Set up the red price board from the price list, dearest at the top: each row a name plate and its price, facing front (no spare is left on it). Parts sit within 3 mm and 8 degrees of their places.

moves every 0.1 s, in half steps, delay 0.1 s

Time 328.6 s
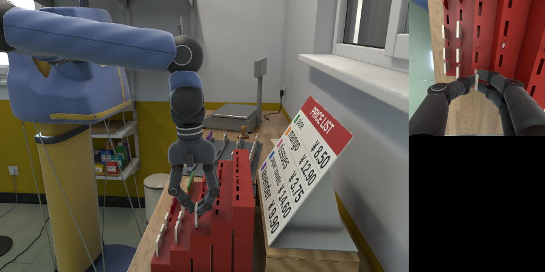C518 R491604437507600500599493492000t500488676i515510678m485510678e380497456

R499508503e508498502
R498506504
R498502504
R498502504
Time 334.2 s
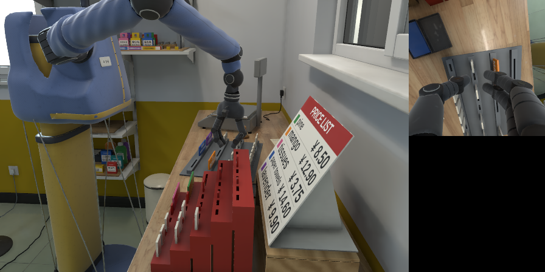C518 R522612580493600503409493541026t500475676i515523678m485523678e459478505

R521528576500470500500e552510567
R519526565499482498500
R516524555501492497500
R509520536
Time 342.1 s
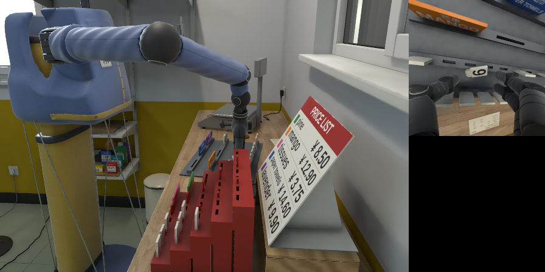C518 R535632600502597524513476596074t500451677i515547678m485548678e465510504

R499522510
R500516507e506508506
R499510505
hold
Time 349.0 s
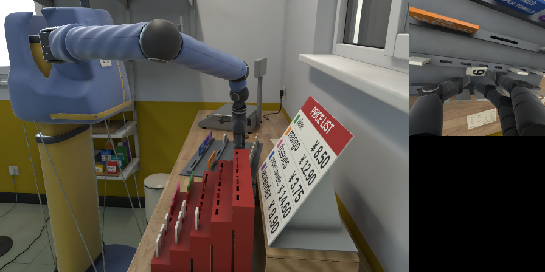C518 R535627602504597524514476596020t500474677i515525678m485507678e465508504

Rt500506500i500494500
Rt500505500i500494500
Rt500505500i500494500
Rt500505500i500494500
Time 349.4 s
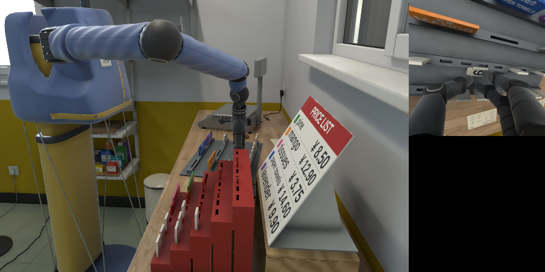C518 R535627602504597524514476596010t500480677i515518678m485507678e465508504

Rt500505500i500494500
Rt500505500i500494500
Rt500498500i500503500m500510500
R499498503498502501500t500488500i500513500m500518500
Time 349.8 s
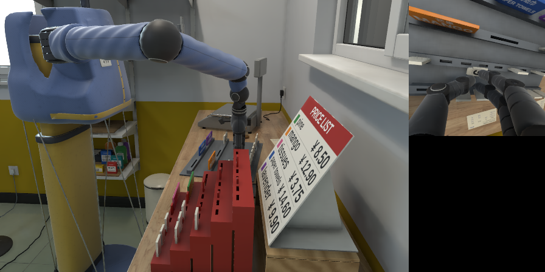C518 R535627602504597524514476596000t500486677i515512679m485507678e465508504

R500500504496504500500t500479500i500522500m500522500
R500502507496506500500t500475500i500524500m500525501
R500502507496508500500t500478499i500523499m500524500
R500502504494508501500t500486500
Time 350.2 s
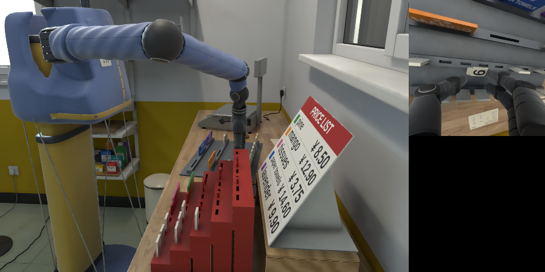C518 R535627602504598521517478596048t500463677i515534679m485532678e466508505

R500502504494506501500
R500502504494508501500t500498500i500503500
R500502504496508500500
R501502506496506500500
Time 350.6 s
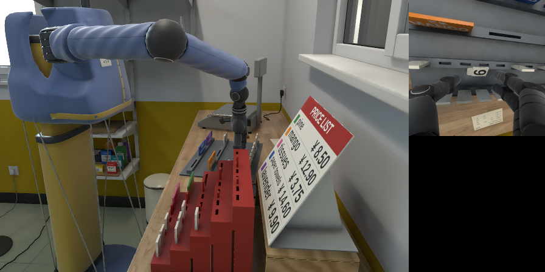C518 R535628602504598517523482596070t500453677i515546678m485545678e468508508

R501502506494506501500
R500502504494508501500
R500502504494508501500
R499502505494508501500
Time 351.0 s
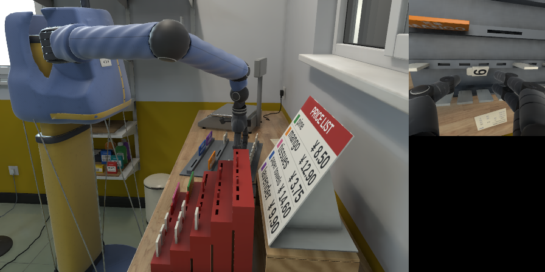C518 R536630603504599513528486595070t500453677i515546678m485545678e470508511

R500502507496506500500
R501504506496506500500
R500504504494508501500
R499502505494508501500
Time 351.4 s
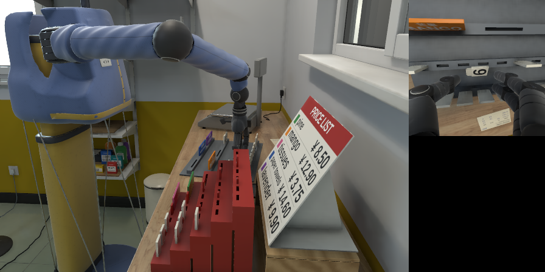C518 R536631604504599510533490594070t500453677i515546678m485545678e472508514

R500502507494506501500
R501502506494506501500
R500502504496508500500
R500502504496508500500
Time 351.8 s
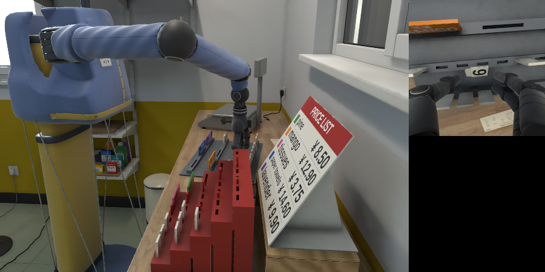C518 R537632604503600505538494592070t500453677i515546678m485545678e475508518

R500502504495506503500
R500502504497504502500
hold
R498498501497502499500
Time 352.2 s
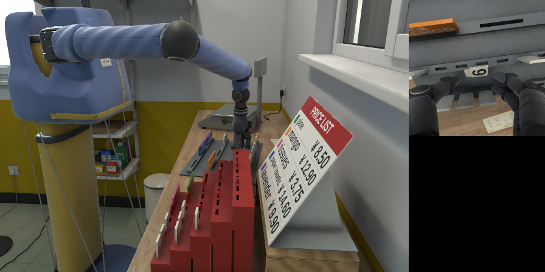C518 R537633605502600503542497591070t500453677i515546678m485545678e476509520

hold
R498498504500500500500
hold
hold
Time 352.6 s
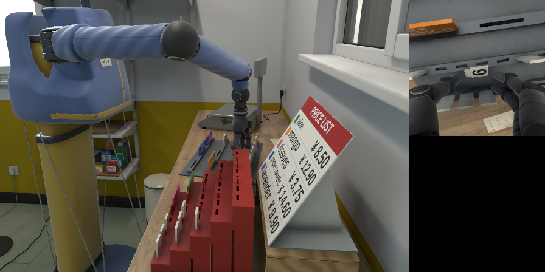C518 R537633605502600502543497590070t500453677i515546678m485545678e477509521

R498500501
R498504501
R498508501
R499510503e503506505
R499510503
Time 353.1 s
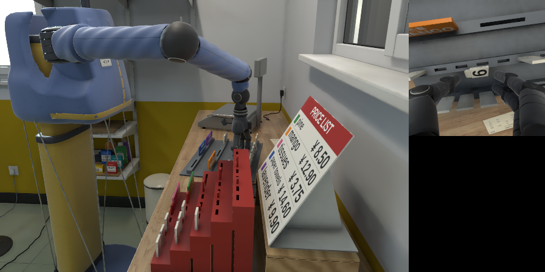C518 R537634604502600502543497590070t500453677i515546678m485545678e477510521

R498508504
R498508504
R499508503
R499508503
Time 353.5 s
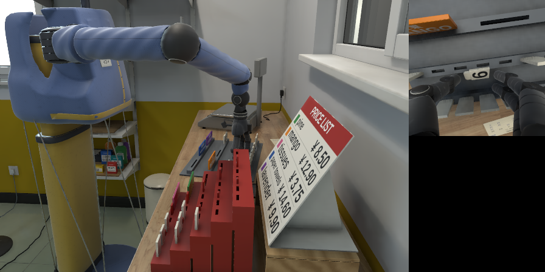C518 R537637605502600502543497590070t500453677i515546678m485545678e477511521

R499506503
R498506501
R497506502
R498504504
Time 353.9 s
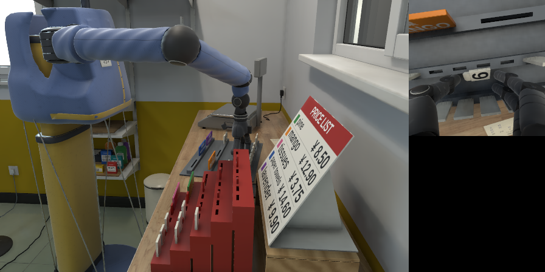C518 R537639604502600502543497590070t500453676i515546678m485545678e477512521

R498502504
hold
hold
Rt500499500
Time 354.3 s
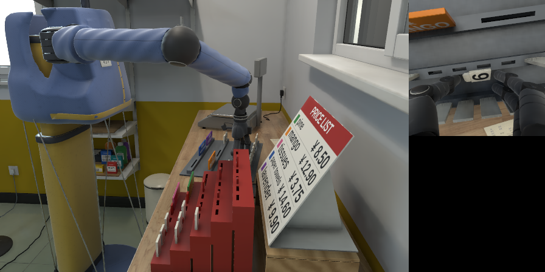C518 R537640604502600502542497590070t500453676i515546678m485545678e477512522

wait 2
Rt500505500i500495500m500495500
hold
Ri500495500m500495500
Rt500505500i500495500m500495500
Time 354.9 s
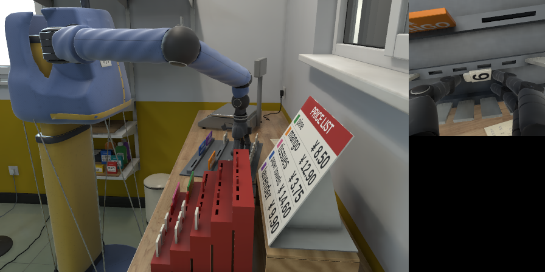C518 R537640604502600502543498590065t500455676i515542678m485542678e477512522

Ri500495500m500495500
Rt500505500i500495500m500495500
Rt500505500i500495500m500495500
Rt500505500i500495500m500495500
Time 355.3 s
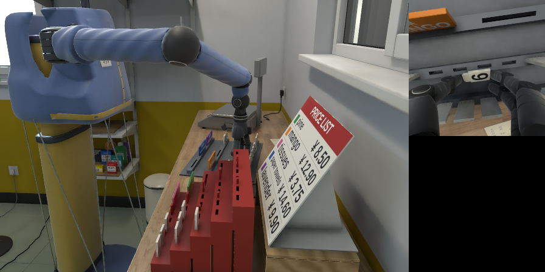C518 R537639604502600502543498590058t500456677i515537678m485536678e477512522

Rt500505500i500495500m500495500
R499502505t500501500i500495500m500495500
Ri500501500m500495500
Ri500501500m500495500
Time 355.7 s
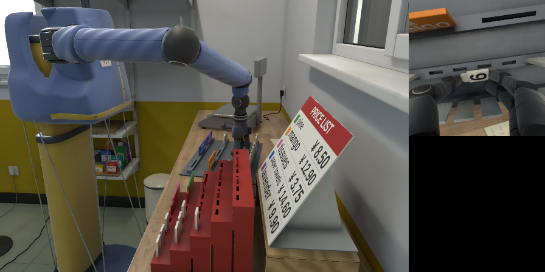C518 R537639604502600502543498590053t500456677i515533678m485530678e477512522

Rt500501500m500495500
Rm500495500
Rm500495500
Rm500495500
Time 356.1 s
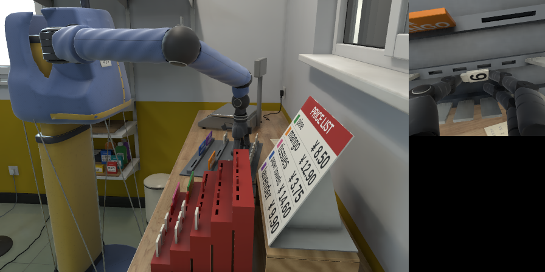C518 R537640604502600501543498590051t500456677i515534678m485525678e478512522

Rm500495500
Rm500495500
Rm500495500
Rm500495500
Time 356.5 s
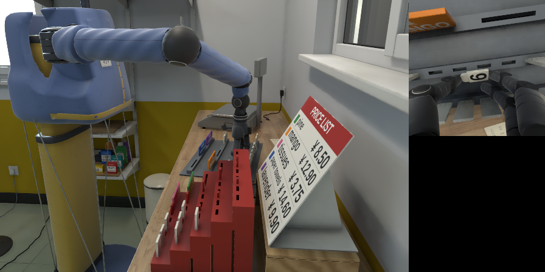C518 R537640604502600501543498590048t500456677i515534678m485519678e478512522

Rm500495500
Rm500495500
Rm500495500
Rm500495500
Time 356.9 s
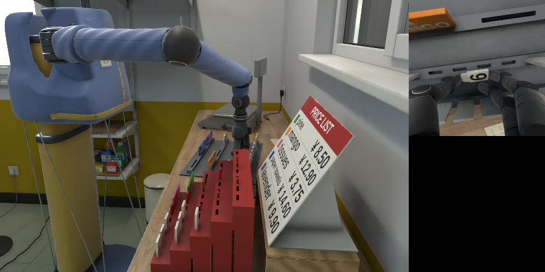C518 R537640604502600502543498590045t500456677i515534678m485513678e478512522

Rm500495500
Rt500503499i500497499m500498499
Rt500509499i500493499m500495498
Rt500515497i500489497m500493496
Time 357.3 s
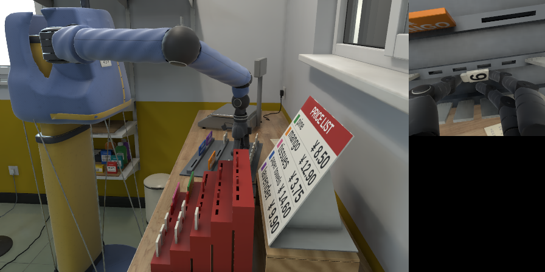C518 R537640604502600502543498590042t500456676i515533678m485508678e478512522

Rt500516497i500489497m500493496
Rm500494497
Rt500513498i500487497m500497499
hold
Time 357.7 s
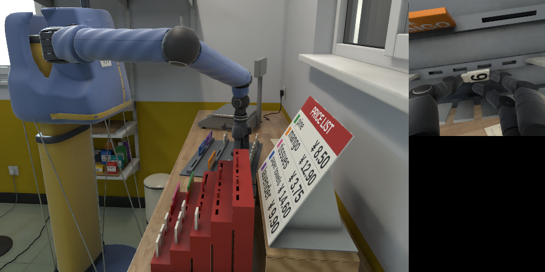C518 R537640604502600502543498590035t500460676i515534678m485501674e477513522

hold
Ri500486497
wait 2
R500498504
R500494504
R499488503
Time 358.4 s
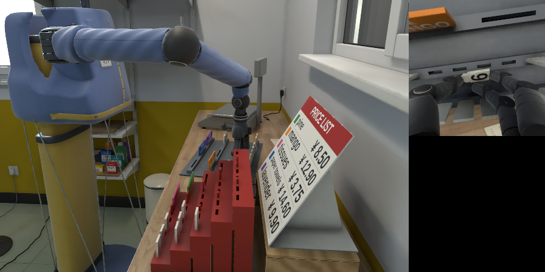C518 R537640604502600502543498590034t500461676i515534678m485500674e477512522

R497482502
R497474502
R499468503
R501460502e497476495
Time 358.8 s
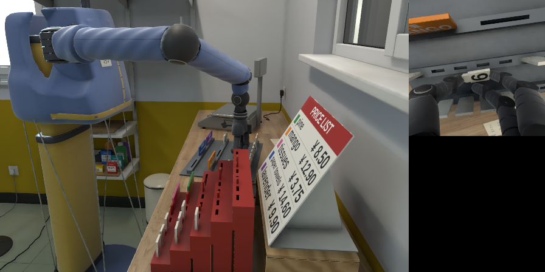C518 R537636604502600502543497590034t500461676i515534678m485500674e477511521

R498452501i500484496m500499500e497468499
R498446501
R497446502
R499448503
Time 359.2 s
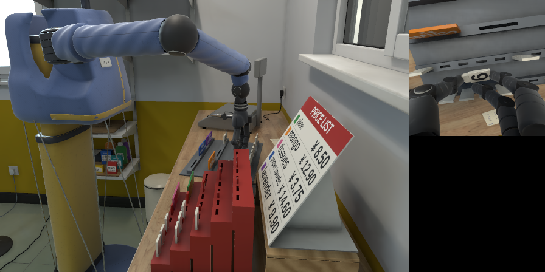C518 R537626604502600502543497590034t500461676i515534678m485499674e476504520

R499458503e500460507
R499472503e501458509
R499482503e502468511
R497492502
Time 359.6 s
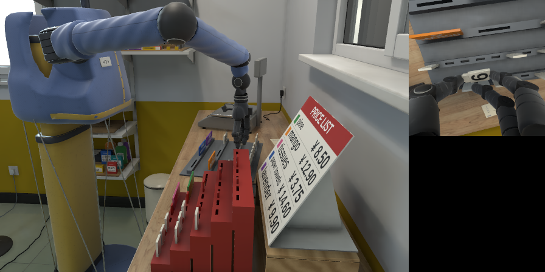C518 R537618604502600502543497590033t500461676i515534678m485499674e475496521

hold
hold
hold
R493498500500498500500
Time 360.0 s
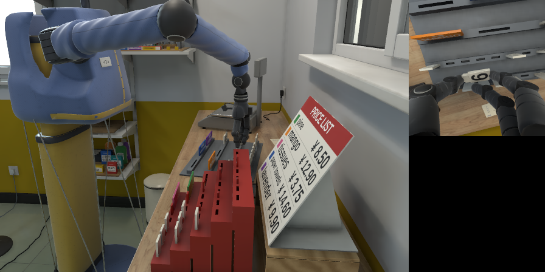C518 R537617604502600503543497590033t500461676i515534678m485499674e475494521

R486496496499494498500
R476496491500490496500
R469494486499484494500
R457494478500478493500
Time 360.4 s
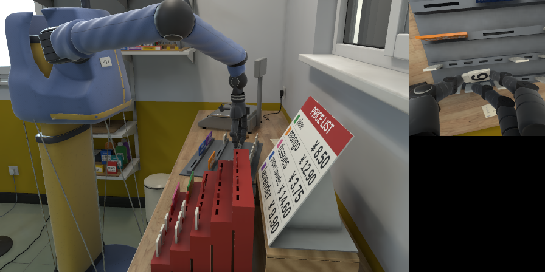C518 R533617602504600502537496593033t500461676i515534678m485499674e473493518

R451494475499472491500
R449496472499468491500e460492447
R449494472501466490500e455490445
R449494472501466490500
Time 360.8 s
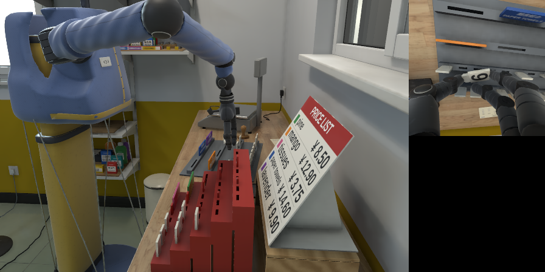C518 R524617596510599504516494599033t500461676i515534678m485499674e466491509

R452496472501466490500
R454496473504466491500
R454498473504466491500
R455498470504466491500
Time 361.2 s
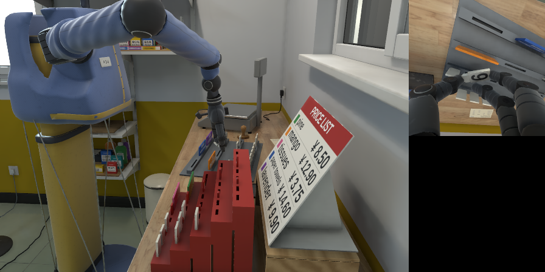C518 R512616589517598510486492599033t500461676i515534678m485499674e452491493

R459498473507466492500e431512436
R459498473507466492500
R457498474507466492500
R457500474507466492500
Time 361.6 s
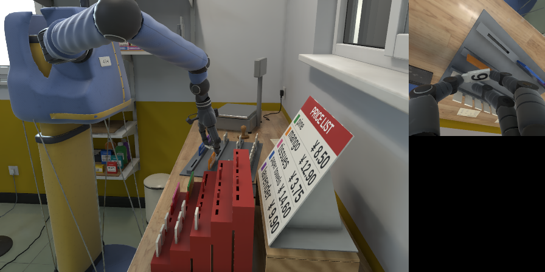C518 R505616583520596518464491593033t500461676i515534678m485499674e441492483

R459500473508466491500
R460502475509466492500
R457504474508466493500e419520452
R459504473508466493500e419516457
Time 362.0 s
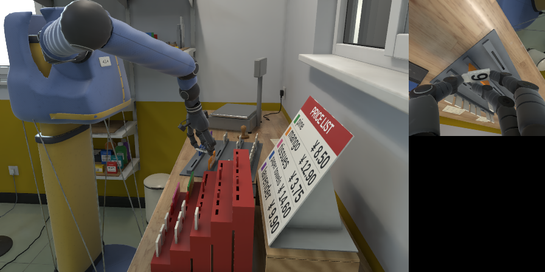C518 R496617577520594528441489580033t500461676i515534678m485499674e424497471

R460504475510466494500e419520459
R458506476511464496500
R457506474510464497500
R457510474510466497500
